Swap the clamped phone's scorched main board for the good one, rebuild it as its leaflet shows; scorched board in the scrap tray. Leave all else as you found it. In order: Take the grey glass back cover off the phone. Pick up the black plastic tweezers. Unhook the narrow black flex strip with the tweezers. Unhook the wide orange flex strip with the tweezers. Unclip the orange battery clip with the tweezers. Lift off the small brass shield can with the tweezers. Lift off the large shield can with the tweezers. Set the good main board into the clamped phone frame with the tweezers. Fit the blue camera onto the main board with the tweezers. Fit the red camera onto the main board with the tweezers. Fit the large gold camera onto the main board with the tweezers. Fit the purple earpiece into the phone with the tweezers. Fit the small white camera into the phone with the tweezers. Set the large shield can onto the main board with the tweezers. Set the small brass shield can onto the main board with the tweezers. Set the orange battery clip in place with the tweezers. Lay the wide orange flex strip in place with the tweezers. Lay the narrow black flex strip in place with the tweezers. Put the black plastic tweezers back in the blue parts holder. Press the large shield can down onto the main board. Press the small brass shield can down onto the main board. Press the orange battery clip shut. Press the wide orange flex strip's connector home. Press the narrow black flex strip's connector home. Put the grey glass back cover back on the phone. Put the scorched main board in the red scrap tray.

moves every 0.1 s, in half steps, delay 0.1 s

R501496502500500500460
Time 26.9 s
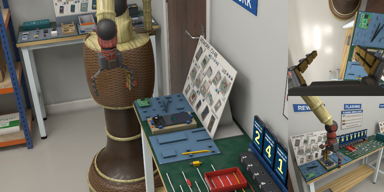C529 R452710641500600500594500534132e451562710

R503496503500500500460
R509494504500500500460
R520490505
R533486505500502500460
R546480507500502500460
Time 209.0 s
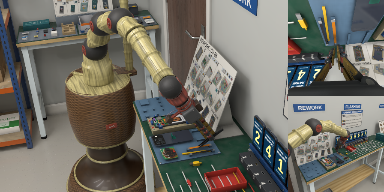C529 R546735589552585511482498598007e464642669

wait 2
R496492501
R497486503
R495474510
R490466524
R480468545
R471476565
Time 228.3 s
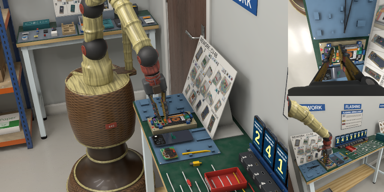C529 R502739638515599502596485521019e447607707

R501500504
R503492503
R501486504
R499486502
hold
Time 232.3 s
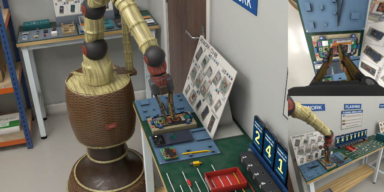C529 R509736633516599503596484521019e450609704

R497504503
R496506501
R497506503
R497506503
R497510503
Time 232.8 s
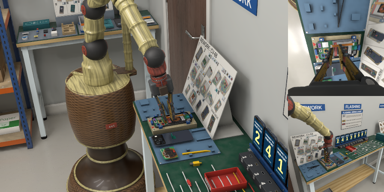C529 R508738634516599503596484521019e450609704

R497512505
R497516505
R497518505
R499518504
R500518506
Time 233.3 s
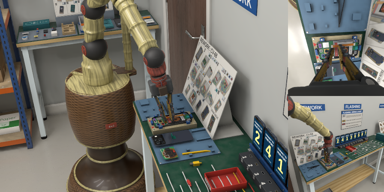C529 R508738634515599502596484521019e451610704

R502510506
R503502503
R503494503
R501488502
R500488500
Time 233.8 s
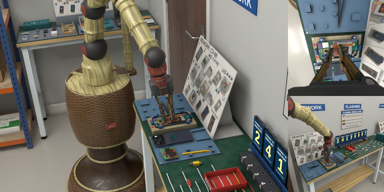C529 R508738634515599503597485521019e451610704

R496490501
hold
hold
R499496502500498500500
R501494502500494500500
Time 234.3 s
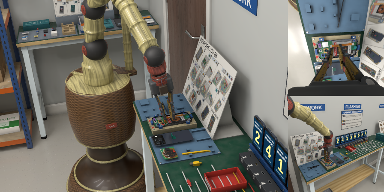C529 R508737634516599503596484522019e450609704

R501494504500486500500
R502494508500474500500
R503496512500462500500
R506496513500454500500
R506496515500446500500
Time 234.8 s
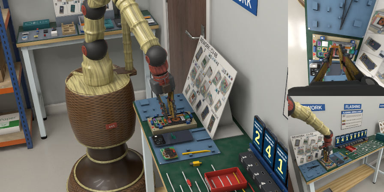C529 R510736636514599507589484543019e451609704

R509496516500438500500
R509496516499434498500
R506498515500436500500
R504498513500436500500
R506496513500436500500
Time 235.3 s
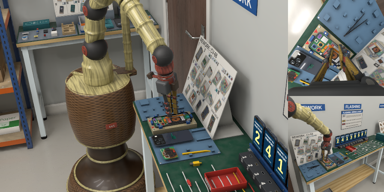C529 R512736640507599513545485588019e455612702

R504496513500436500500
R504496513500438500500
R503496510502446499500
R504496507501456498500
R502498506499464498500
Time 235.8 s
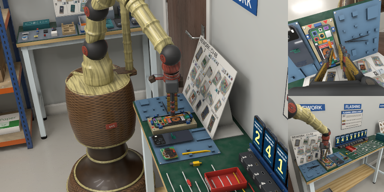C529 R514736642500599516498484599019e458613702

R499498504498472501500
R499498502500484500500
R499500502500492500500
R498502501
R498504501
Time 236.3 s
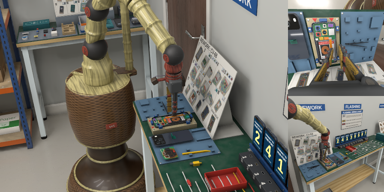C529 R514737643497599515479485597019e460613702

R496506501
R497506503
R495510504
R495512504
R495516506
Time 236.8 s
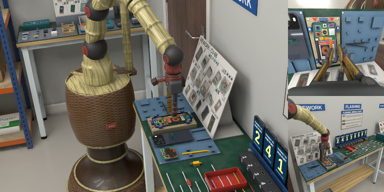C529 R514738643497599514479486597019e460614702

R494520508
R494520508
hold
R494512508
R494502508
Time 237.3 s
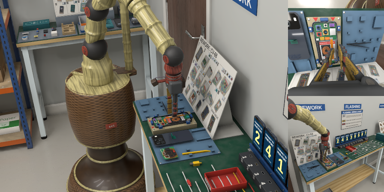C529 R515739642498599513479487597019e460614702

R494492508
R495486506
R497486503
hold
hold
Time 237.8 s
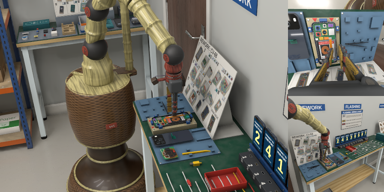C529 R514737643497599515479485597019e460613702

hold
R499496496
R499494490
R503494476
R506496463
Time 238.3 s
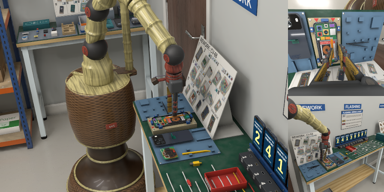C529 R515736641497599515479485597019e460614701

R507498458
R505498461
R503498474
R500500487499500498500
R499502498
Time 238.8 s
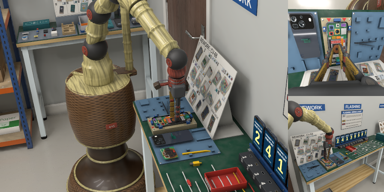C529 R517737632497599515479484597019e463618695

R498504501
R499506502
R497506503
R497510503
R495512504
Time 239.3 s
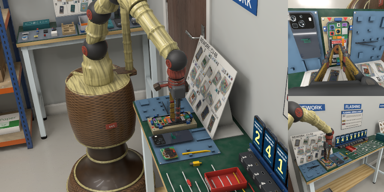C529 R517738631498599515479485597019e463619695

R495516506
R493518506
R494516508
Re513504481
R494510508
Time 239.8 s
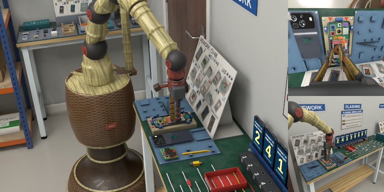C529 R517738631498599514479486597019e463619694

R496502507
R496494507
R497486505
hold
hold
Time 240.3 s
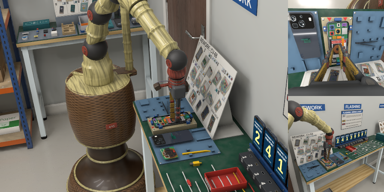C529 R517737631497599515479485597019e463618694

R496496501
hold
hold
R498494499500504500500
R497492497500510500495
R495490489498520501500
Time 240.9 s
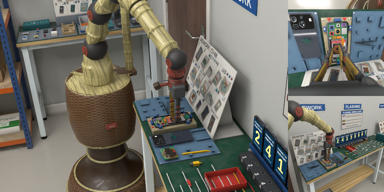C529 R517737631498599515481484597019e463618694

R492492481496530499500
R490494474496544499500
R488496468494556500500
R489496462492566502500
R488496458492574502500
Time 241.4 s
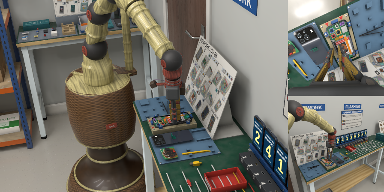C529 R515736624503599511520488597014e461617693

R489498455492576502500
R486498454493576504500
R487496456493574506500
R490496457493572506500
R491496463495564506500
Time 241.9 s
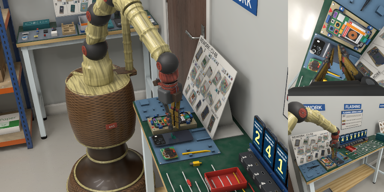C529 R512736612504600503579495561014e459619690

R489500470497554505500
R491502476497542503500
R493504483497532503500
R496502493498520501500
R498500499498510501500
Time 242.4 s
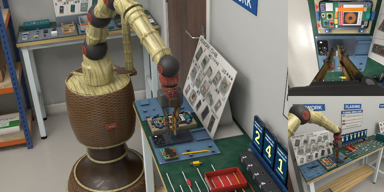C529 R511737605500600500597500523014e460622686

R498500501
hold
hold
hold
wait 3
R496510501502500499500
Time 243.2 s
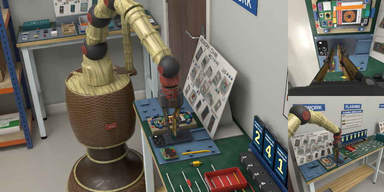C529 R511738604500600499598500521014e461622686

R497520503
R497520503
R499508502
hold
R498498501
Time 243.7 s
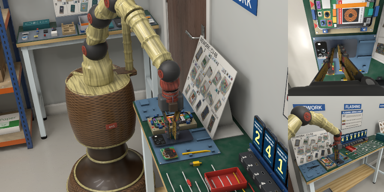C529 R511742605500600500598500521014e461624684

R496498501500500500486
hold
R498496501
hold
hold
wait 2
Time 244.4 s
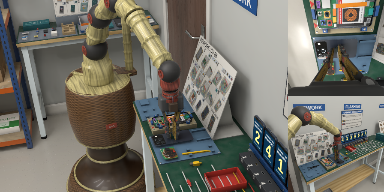C529 R511742604500600500598500521014e462624684

hold
hold
hold
hold
hold
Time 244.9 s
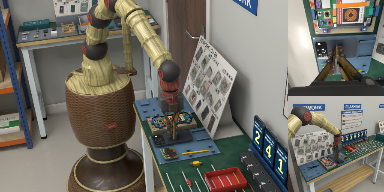C529 R511742605500600500598500521001e462624684

hold
hold
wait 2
R496492501
R496486501
R498472501
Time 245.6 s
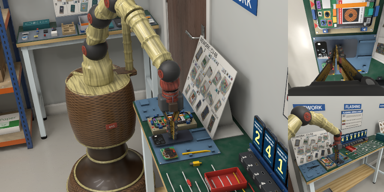C529 R511741604500600500598500521001e461624685

R498462507
R499466532
R501478560
R503488580
R503494589
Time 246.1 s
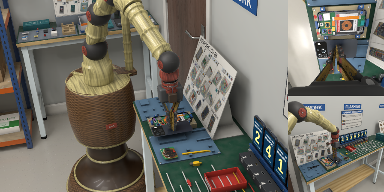C529 R511735613500600500598500521001e459619690

R501496583
R500498571
R499498554
R499500540
R500502523
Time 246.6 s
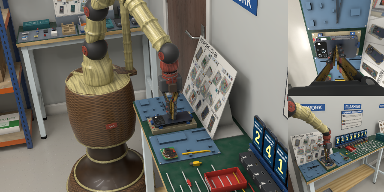C529 R512735632500600500598500521001e457611703

R499502511
hold
hold
R499496502
hold
hold
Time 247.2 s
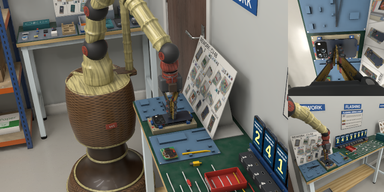C529 R512736634500600500598500521001e457611704

hold
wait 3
R496500501
R496502501
R498504501
R498504501
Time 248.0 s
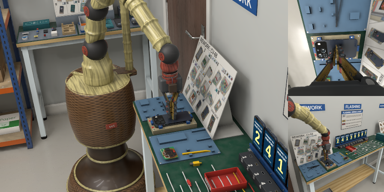C529 R512737634500600500598500521001e457611704

R496504501
R497504503
R497508503
R497512503
R495516504
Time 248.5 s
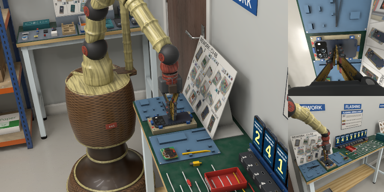C529 R512738634500600500598500521001e458611703

R495520504
R495524506
R495526506
hold
hold
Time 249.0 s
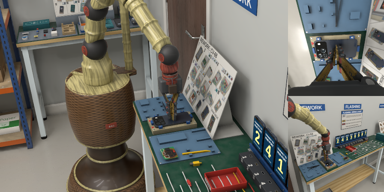C529 R512738634501600500598499521001e458612703

R495518504
R497510503
R496502501
R498496501
hold
R498494501
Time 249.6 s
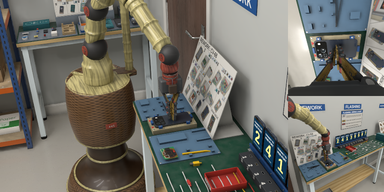C529 R512738634500600500598500521001e458611703

hold
hold
R498494501500500500510e509500487
R498494501500500500507e507500490
Re505502490
hold
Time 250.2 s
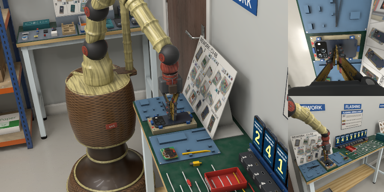C529 R512738634500600500598500521003e458611703

hold
hold
hold
hold
R496492501
R496484499500498500540
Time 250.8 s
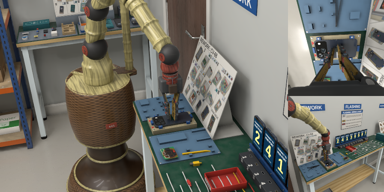C529 R512738634500600500598500521013e458611703

R497474490500490500540
R497470476500478500540
R492478452500460500540
R489490428500444500540
R487498408502432499540
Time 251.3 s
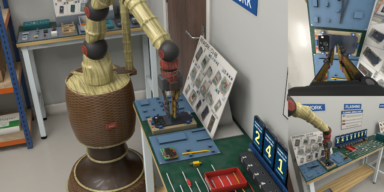C529 R512732628500600500593500538016e457611701

R487498400499424498540
R487498398499420498540
R487496398498420499540
R485500400498420499500
R486506404498422499500
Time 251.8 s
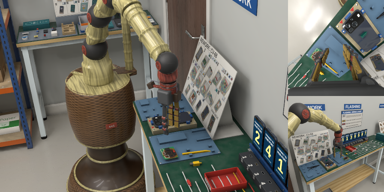C529 R509733601500600501547499588058e460622684

R488514416498432499500
R490520432498444499500
R493524454498456499500
R495526474498466499500
R495520491498480499500
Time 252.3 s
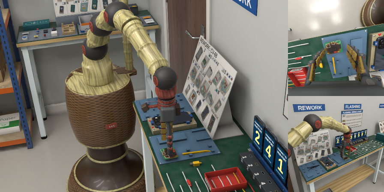C529 R506737580500600502489498599080e461636670

R497510497498490499500
hold
hold
hold
hold
hold
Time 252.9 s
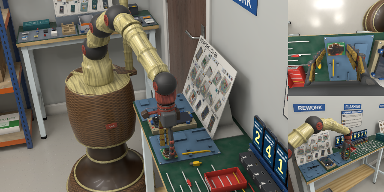C529 R506741579501600501479500598080e461638668

hold
R497504503498500501500
R497508503498498501500
R499508502
R498504501
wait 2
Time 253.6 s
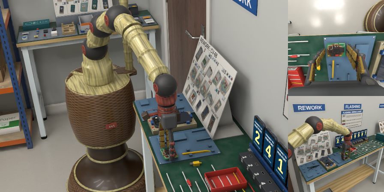C529 R506743579500600500478500598080e462638668

R497496503500500500489
hold
hold
R498496501
hold
hold
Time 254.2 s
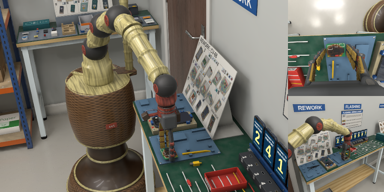C529 R506743579500600500478500598076e462638668

hold
hold
R499490502
R499484502
R498470501
R496460501
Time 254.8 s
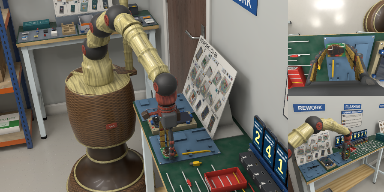C529 R506742579500600500478500598071e462638668

R496452501
R496452501
R498462501
R498476501
R499488502
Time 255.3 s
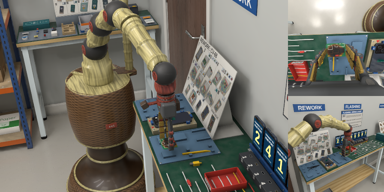C529 R506731579500600500478500598071e461634670

hold
hold
R498496501
B500499500
B502494504
B507483510
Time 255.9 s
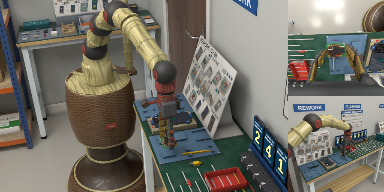C529 R506730579500600500478500598071e461634670

B512471517
B516461524
B520453530
B523447533
B524443535
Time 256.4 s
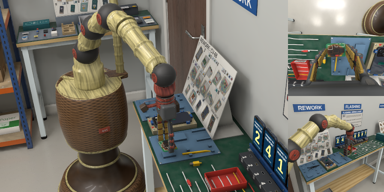C529 R505730573500600500471500596071e453634661

B525441536
B525442535
B523447533
B519453529
B516462523
